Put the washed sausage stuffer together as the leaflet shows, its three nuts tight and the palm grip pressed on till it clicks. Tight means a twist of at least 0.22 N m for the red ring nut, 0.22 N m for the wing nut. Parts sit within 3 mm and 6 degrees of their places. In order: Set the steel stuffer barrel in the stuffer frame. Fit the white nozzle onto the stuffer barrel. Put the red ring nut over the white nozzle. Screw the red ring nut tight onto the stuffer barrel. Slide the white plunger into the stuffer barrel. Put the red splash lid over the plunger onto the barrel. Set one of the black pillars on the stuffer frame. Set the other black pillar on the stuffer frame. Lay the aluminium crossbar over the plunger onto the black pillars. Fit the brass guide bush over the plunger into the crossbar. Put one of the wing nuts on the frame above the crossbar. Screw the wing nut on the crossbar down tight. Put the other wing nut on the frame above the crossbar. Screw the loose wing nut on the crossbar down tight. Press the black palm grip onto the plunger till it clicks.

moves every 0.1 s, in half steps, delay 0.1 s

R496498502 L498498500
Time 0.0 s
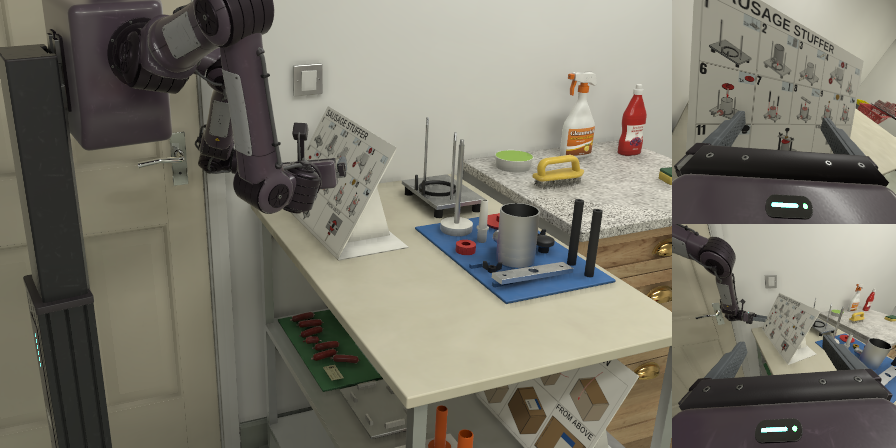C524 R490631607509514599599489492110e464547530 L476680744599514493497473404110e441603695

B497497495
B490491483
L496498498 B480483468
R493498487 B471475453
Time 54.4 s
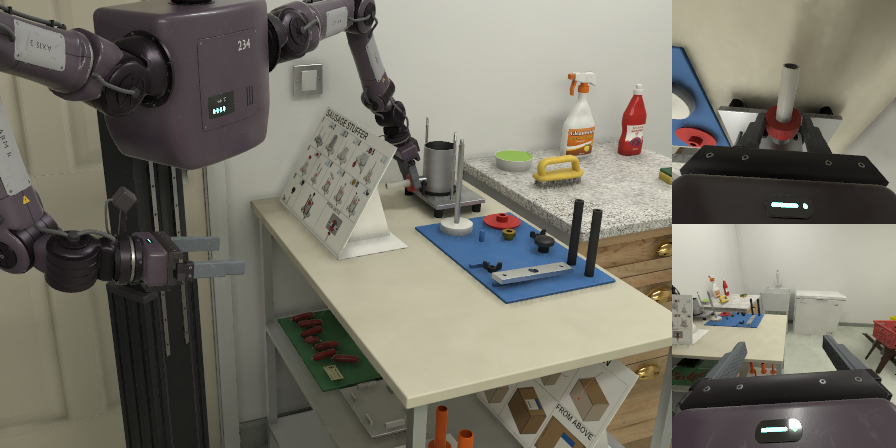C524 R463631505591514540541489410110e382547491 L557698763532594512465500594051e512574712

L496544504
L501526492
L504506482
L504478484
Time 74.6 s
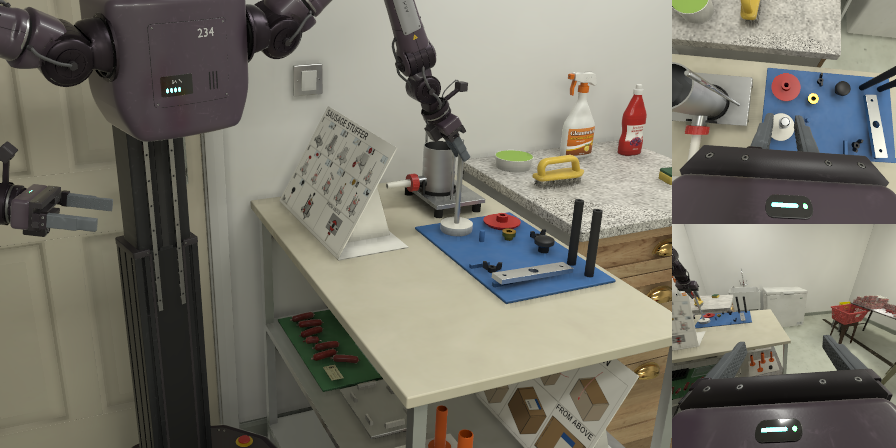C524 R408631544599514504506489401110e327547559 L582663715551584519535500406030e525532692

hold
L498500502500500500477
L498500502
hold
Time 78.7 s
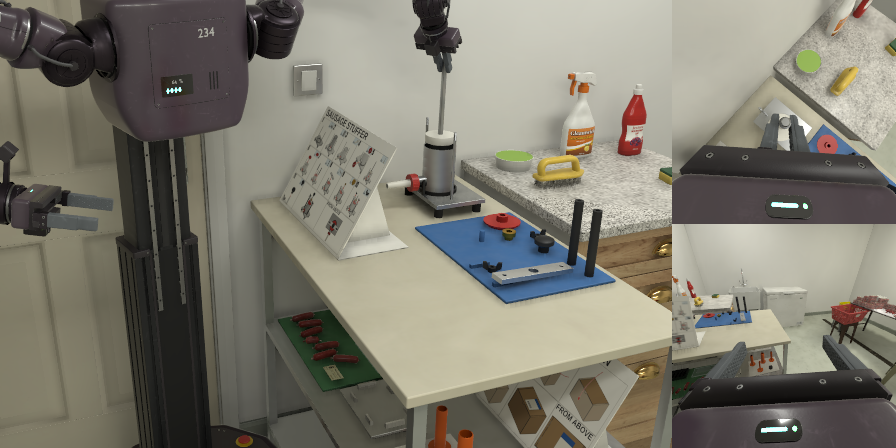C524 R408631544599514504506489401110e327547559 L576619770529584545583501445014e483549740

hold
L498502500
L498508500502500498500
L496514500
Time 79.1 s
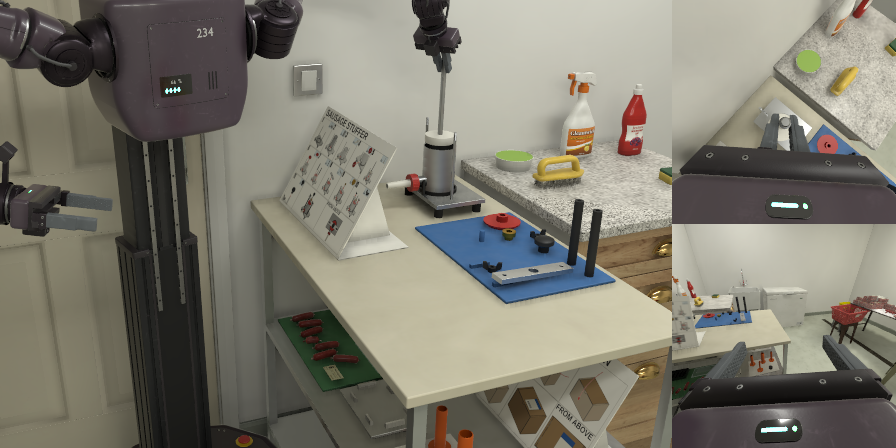C524 R408630544599514504506488401110e327547559 L576621770530584546583500445014e483549740

L494522499
L494540499
L496558498
L496568498e511526507
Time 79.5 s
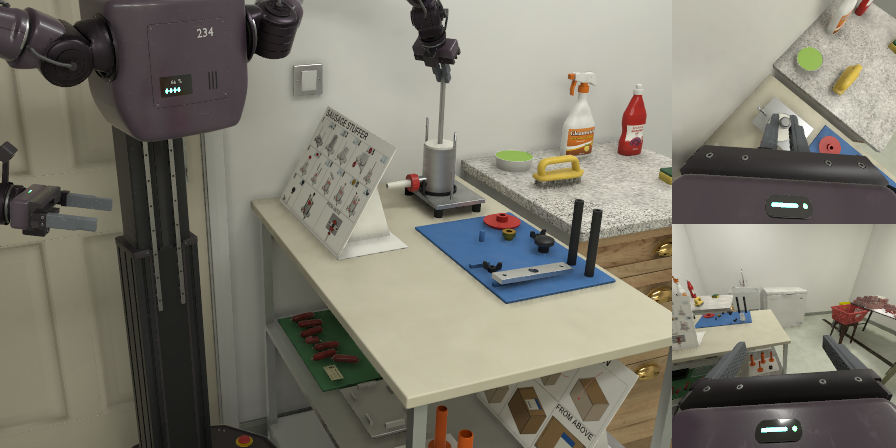C524 R407631544599514504506489401110e327547559 L576628770530584546583500445014e483551741

L496572500e513530507
L496570500e515528506
L496566500
L496552498
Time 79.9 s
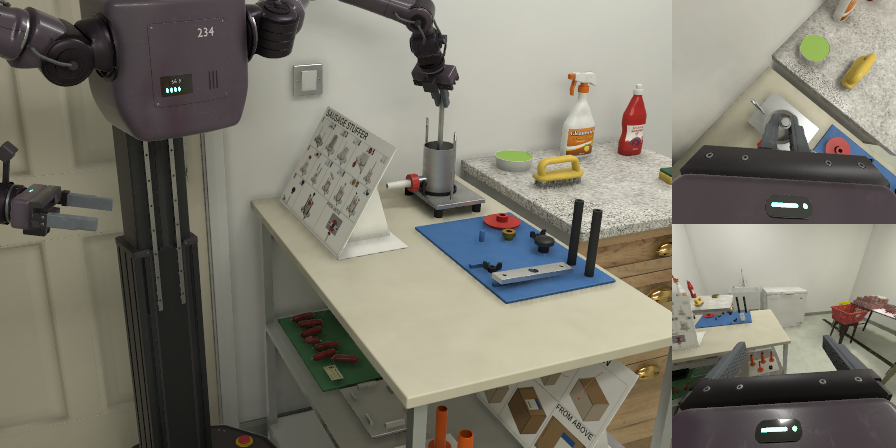C524 R408630544599514504506488401110e327547559 L576647770530584546583500445014e487558742

L494536497
L494520497
L494510497
hold
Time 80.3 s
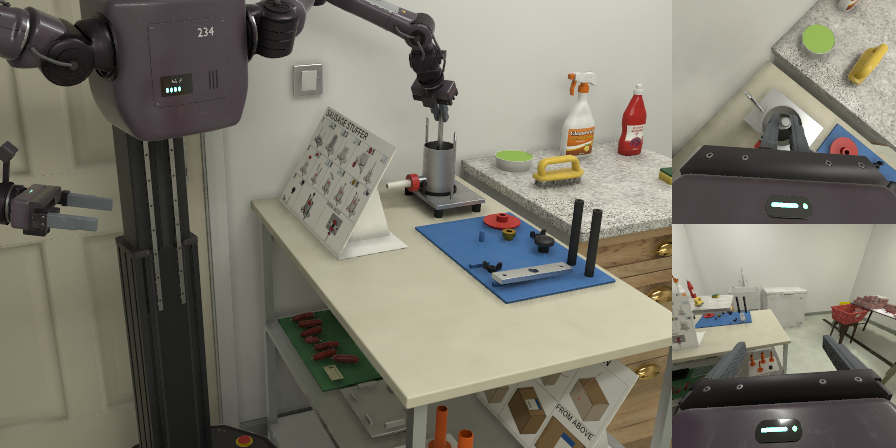C524 R408631544599515504506489401110e327547559 L576653770530584546583500445014e489560742

hold
L496496500
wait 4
L494494497
hold
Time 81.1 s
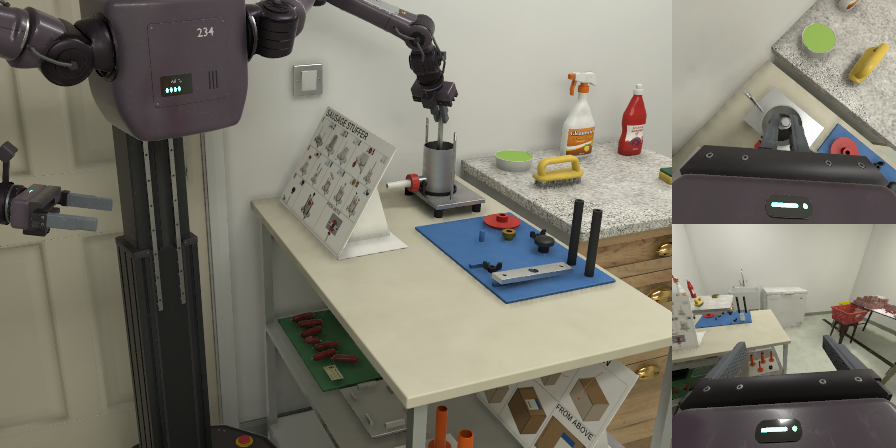C524 R408630544599514504506488401110e327547559 L576654770530584546583500445014e489560742

L496494498498500502500
hold
L494496497
L494498499498500500516
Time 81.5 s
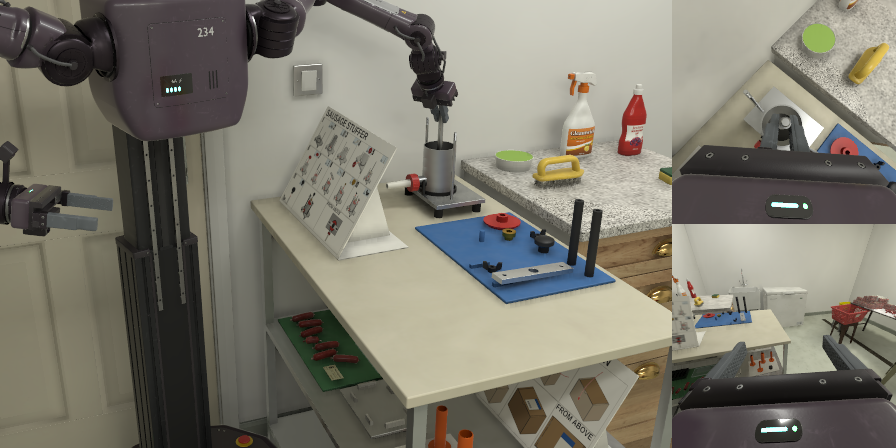C524 R408630544599515504506488401110e327547559 L576654770530584546583500445014e489560742

hold
hold
L496496498
hold
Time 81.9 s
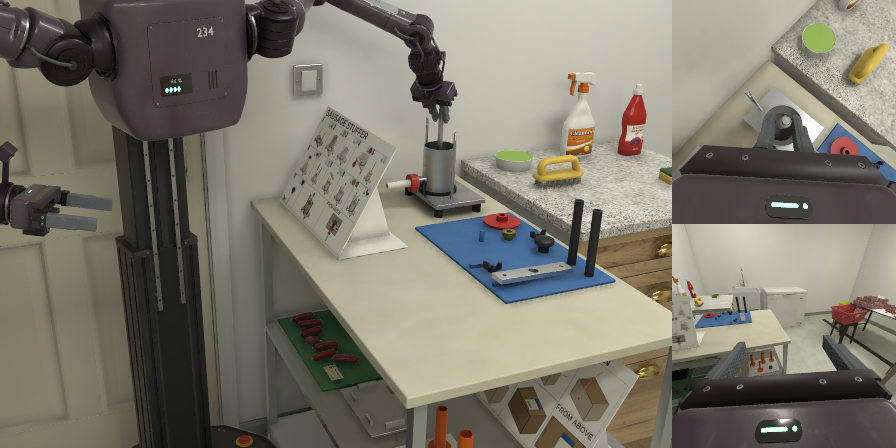C524 R407631544599514504506489401110e327547559 L576654770530584545583500445030e489560742

hold
hold
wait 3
L500500502
hold
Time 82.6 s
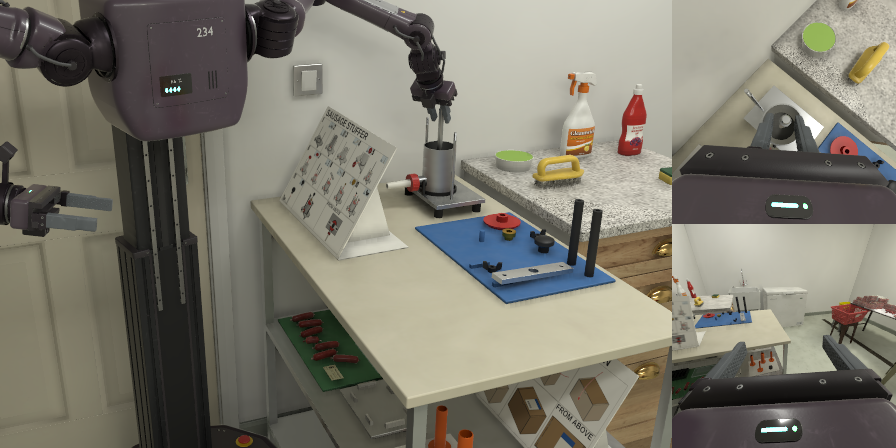C524 R407631544599514504506489401110e327547559 L575654770530584545583500445030e489560742

hold
hold
L493482491
L488464483
L489446471500504500500e478484502
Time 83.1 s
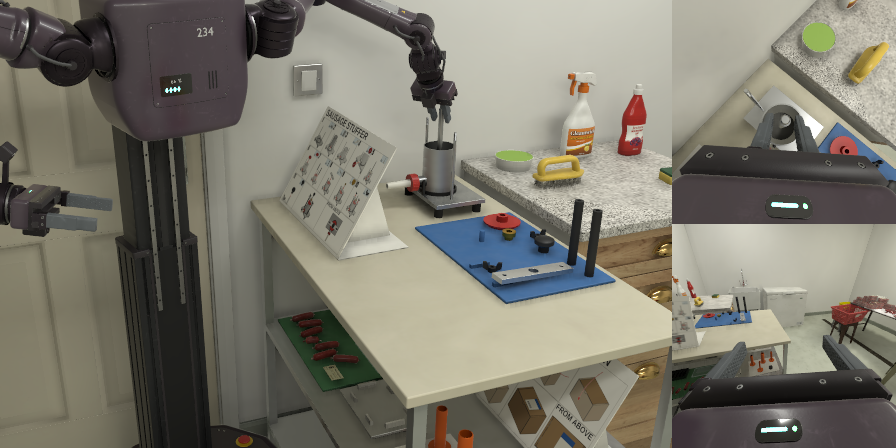C524 R408630544599514504506488401110e327547559 L575651769530584545583500445030e487558742

L499438456500508500515
L524458440500514500500
L552490429500522500500
L566524427500524498500
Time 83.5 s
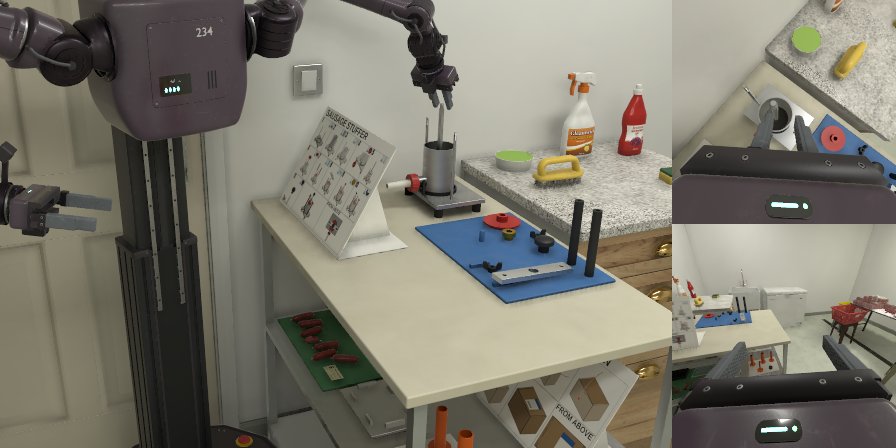C524 R407631544599514504506488401110e327547559 L576641760533584543580500440030e486556742

L564550430500524498500e553528490
L559564434500524498500
L553568437500524498500
L547572441500522498500
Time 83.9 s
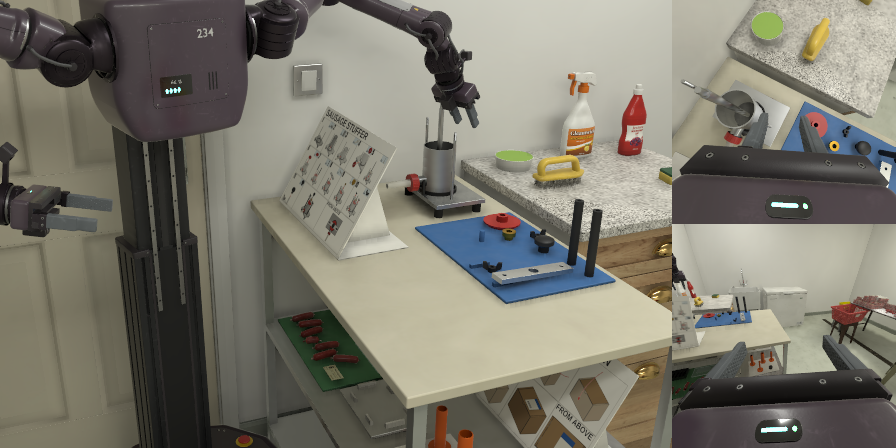C524 R408631544599515504506489401110e327547559 L592653742542584536565500424045e501562738

L544578444502522496500
L540584450502524496500
L535588455502524496500
L530592463503524494500
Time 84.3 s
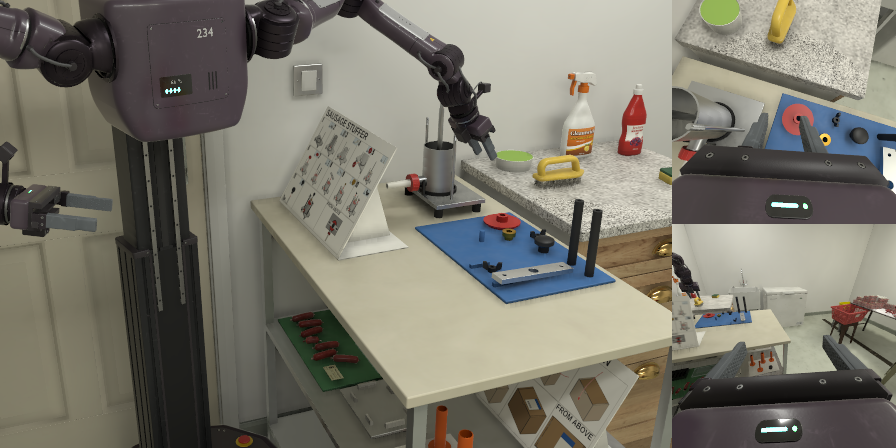C524 R408631543599514504506489401110e327547559 L602672729549582529551500414045e515568731

L523594472503522494500
L514580483502518496500
L505560490500514496500
L500532496500508498500
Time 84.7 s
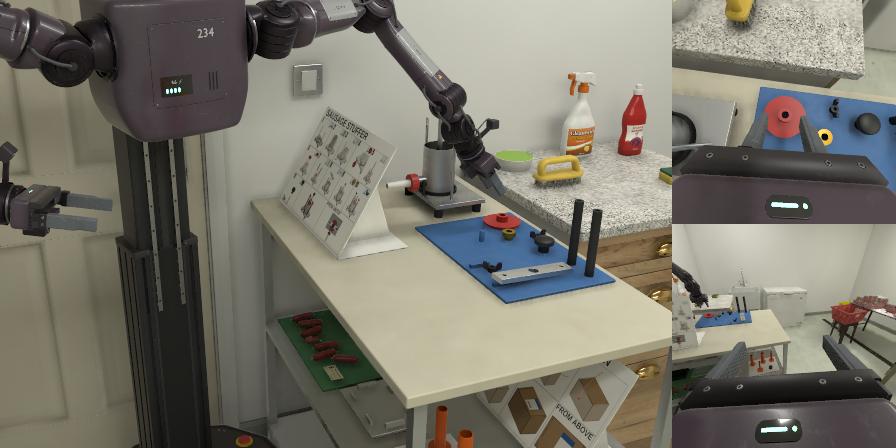C524 R408631544599515504506489401110e327547559 L607691723555580523537500407045e525575721

hold
hold
hold
L502508504
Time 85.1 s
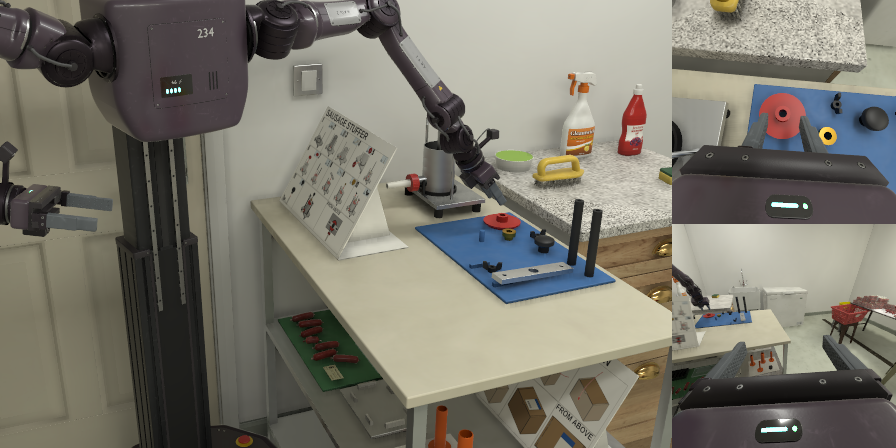C524 R408631544599514504506489401110e327547559 L608693723556580521535500406045e526576721

L508522505
L515536506
L521544508
L517542510
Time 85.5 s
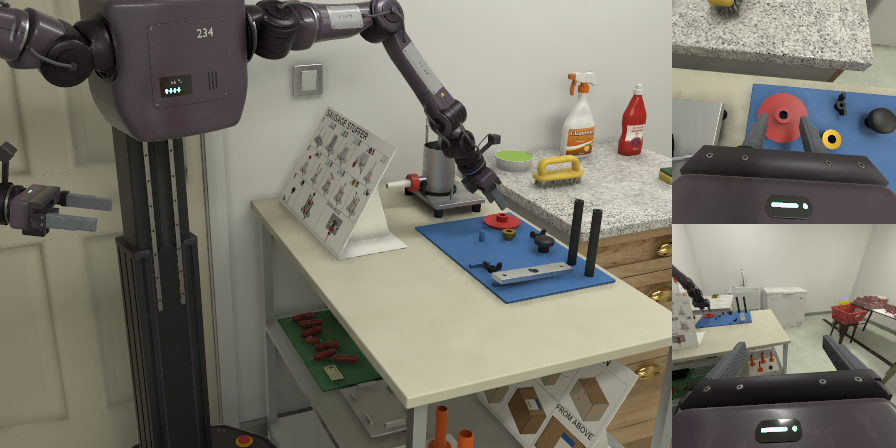C524 R407631544599514504506489401110e327547559 L610698724556580521535500406045e529579717

L511532507500500498500
L507520507
L504512504
hold
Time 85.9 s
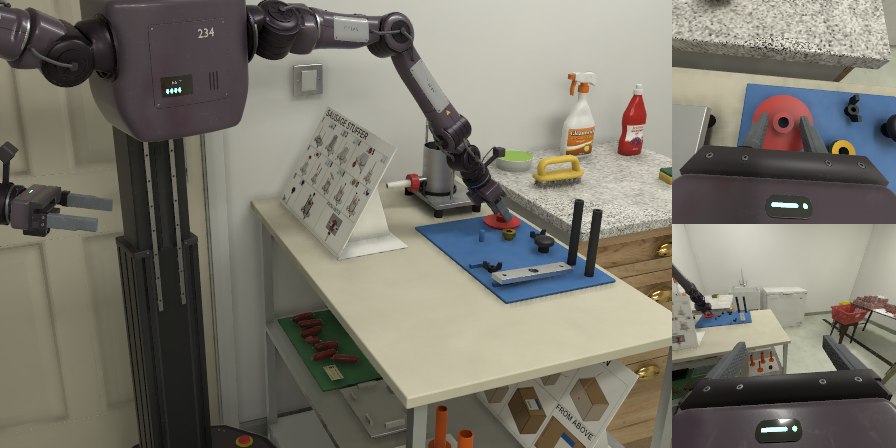C524 R408631544599515504506489401110e327547559 L613706725556580521535500406045e533587709

L498500500
L498498500500500500475
hold
hold
hold
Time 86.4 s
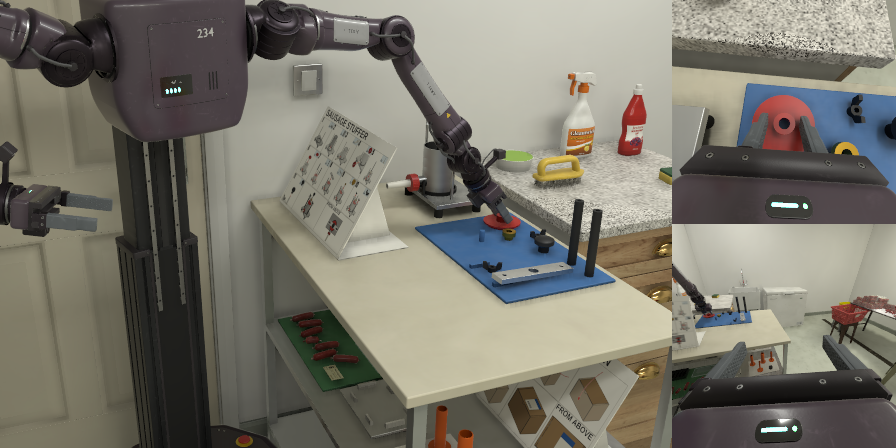C524 R408631544599514504506489401110e327547559 L614707726556580521535500406045e533588708

hold
hold
hold
hold
L498476502500502500500
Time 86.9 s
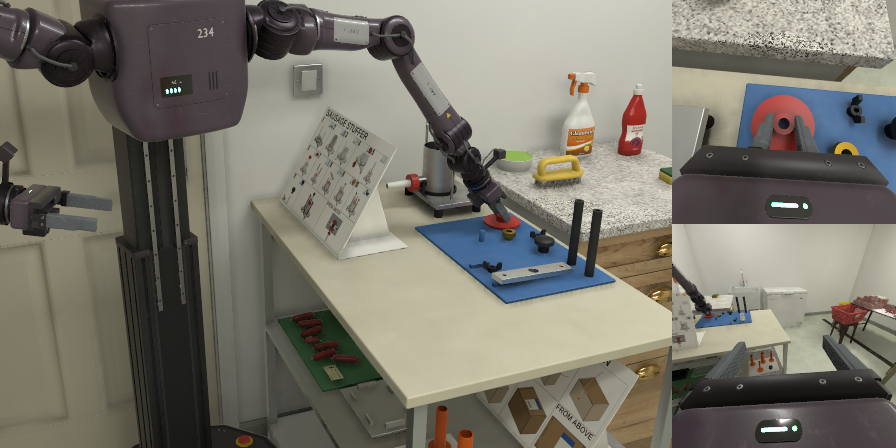C524 R408631544599514504506489401110e327547559 L614707726556580521535500406029e533588708

L496450502
L493424505500506500500
L491404507498510500500
L484396514498512500500
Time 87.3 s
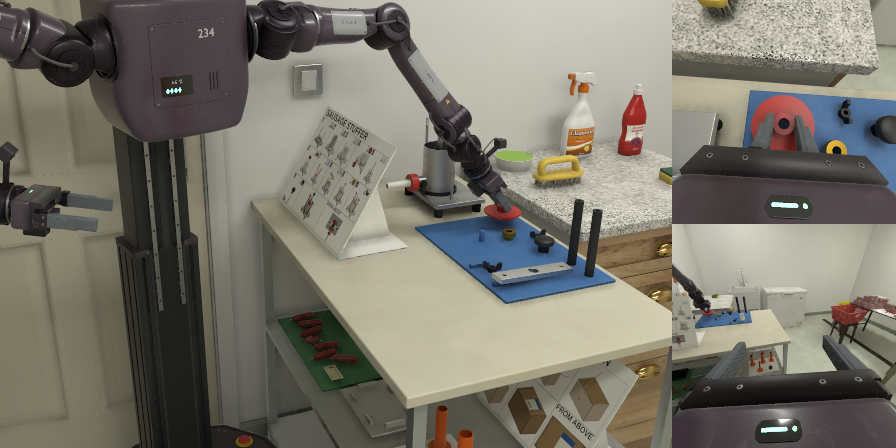C524 R408631544599514504506489401110e327547559 L613698726557580520533500406029e529580716

L480396520500512500500
L477398526500512502500
L473402529500512502500
L466406535500514500500
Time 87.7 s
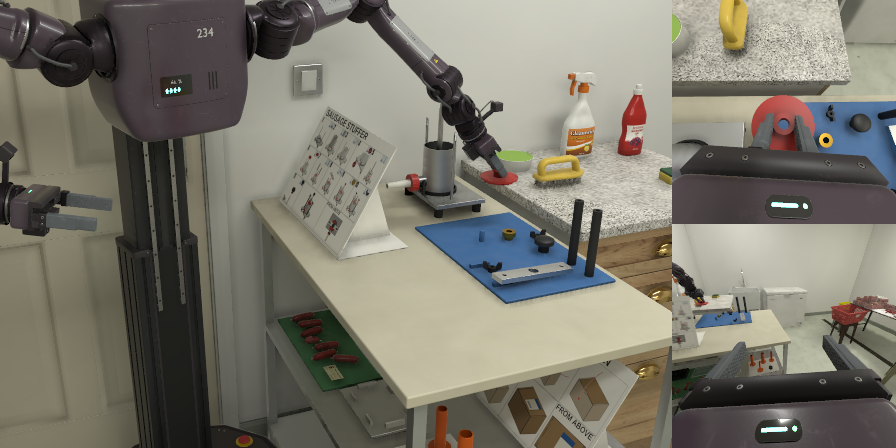C524 R408631544599514504506489401110e327547559 L609672731558580514523500403029e512563731

L462410540500514500500e428448531
L459412548500512500500
L454416551498512500500
L450422555498512500500
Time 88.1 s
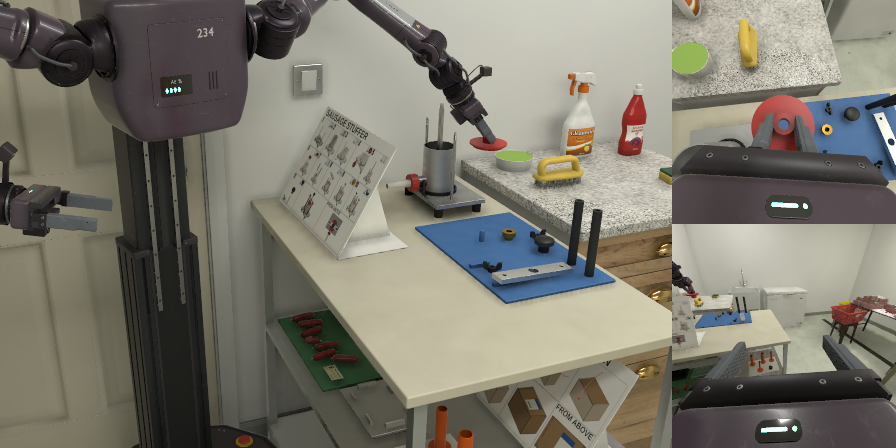C524 R408631544599514504506489401110e327547559 L602655739559580509515501401029e500554736

L450426557500512500500
L445434561500512500500
L443442564500512500500e438472501
L438458568500514500500
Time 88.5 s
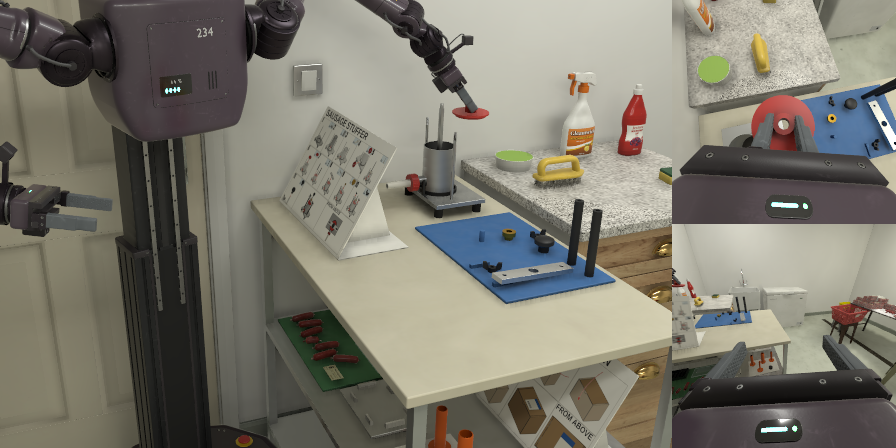C524 R407631544599514504506489401110e327547559 L591639752560580504505500400029e485544737

L440476570498514498500e473472489
L449498561498510498500e495476487
L461510544500508500500e498494498
L480510522
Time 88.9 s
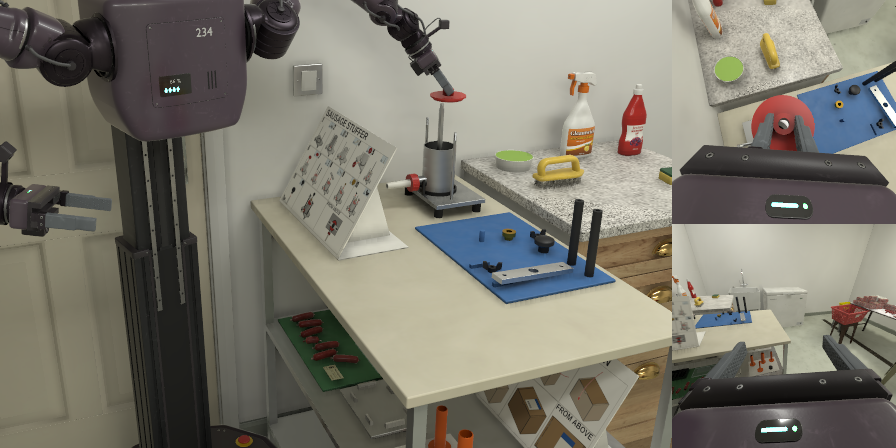C524 R407630544599514504506489401110e327547559 L578634767560580497495500400029e478539736

hold
hold
hold
L498498500
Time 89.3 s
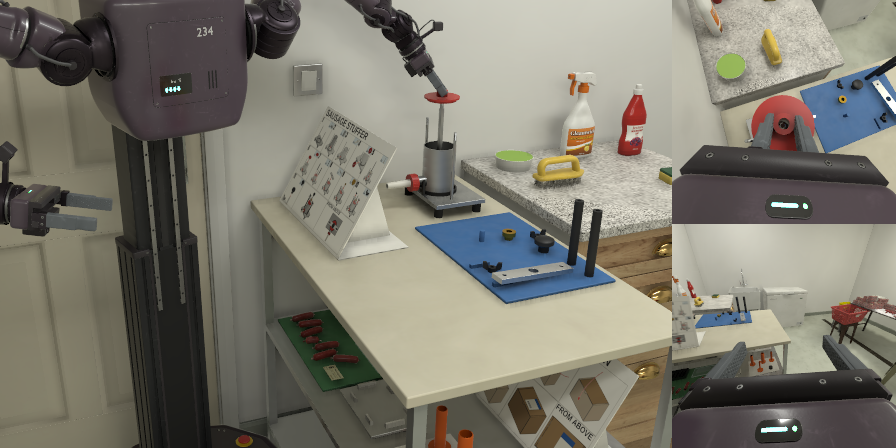C524 R407630544599514504506488401110e327547559 L576635769560580496494500400029e478539736

hold
L498502502
L500508502e510500497
L500518500e519500496
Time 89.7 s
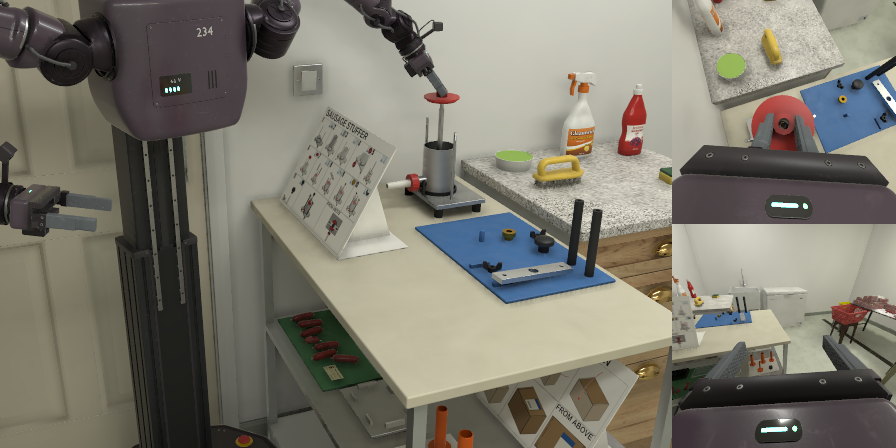C524 R407631544599514504506489401110e327547559 L576635769560580496494500400029e478539736

L498532498e520508502
L500550498
L500570500
L498582502
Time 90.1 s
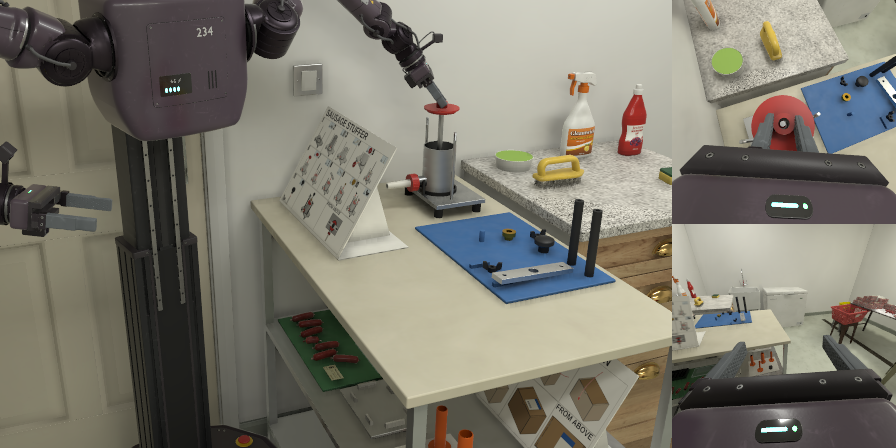C524 R407631544599514504506489401110e327547559 L576645769560580496494500400029e482541737

L498586500
L498580500
L498564498
L498544500502500500500
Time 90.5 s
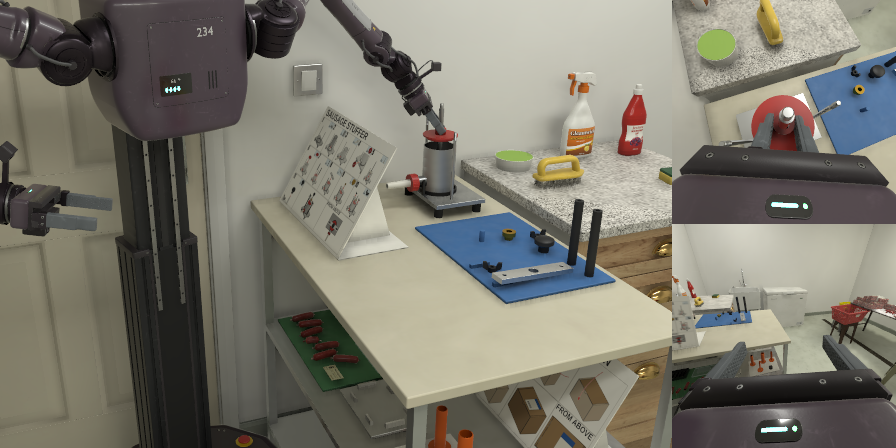C524 R408630544599514504506488401110e327547559 L577663769560580496494500400029e487553741

L498526500
L496512500
L498502500
hold
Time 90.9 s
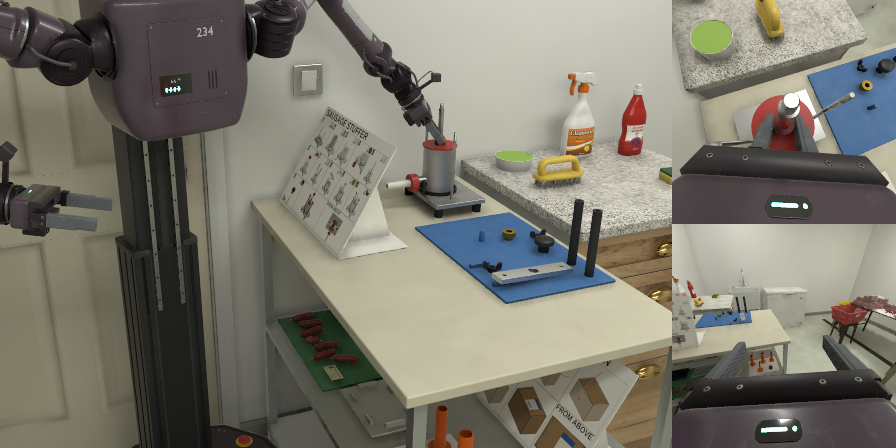C524 R407631544599514504506488401110e327547559 L577669769560580497494500400029e490558742

hold
L498498500500500500516
hold
hold
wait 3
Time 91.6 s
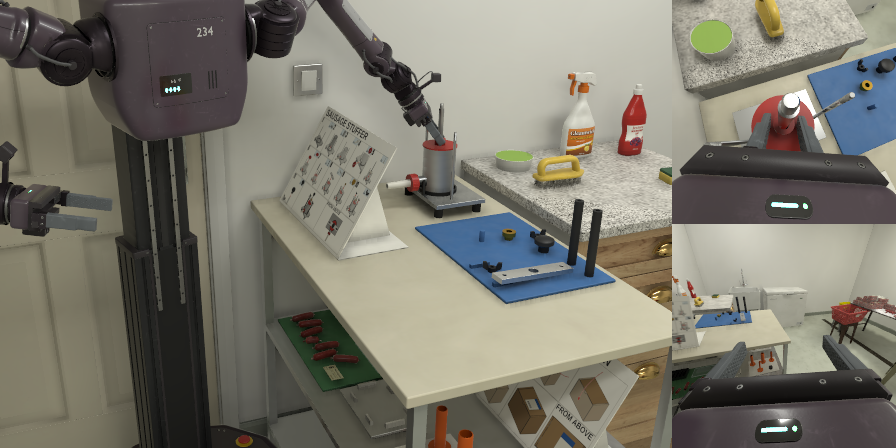C524 R407630544599514504506489401110e327547559 L577668769560580497494500400044e490558742

hold
hold
L488482501
L476466499
L467450488
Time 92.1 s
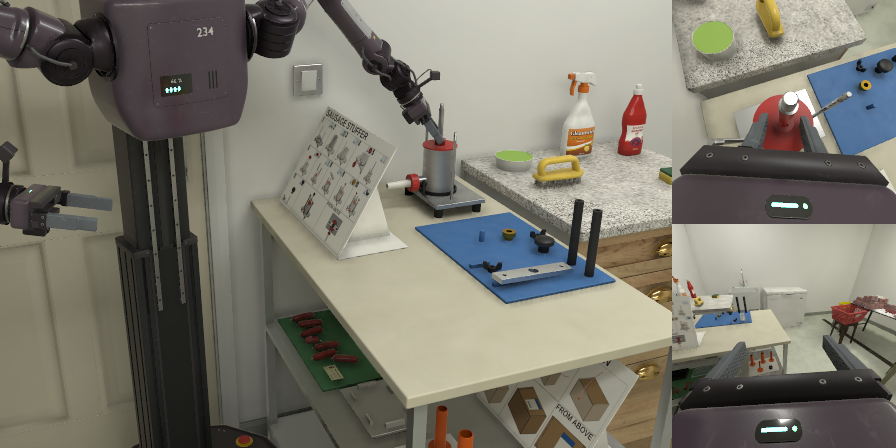C524 R408630544599514504506488401110e327547559 L575666769560580497494501400045e489557741

L465438472
L474442443500502500500e493424467
L489454416498504500491e527422451
L508470402498506500500e546438447
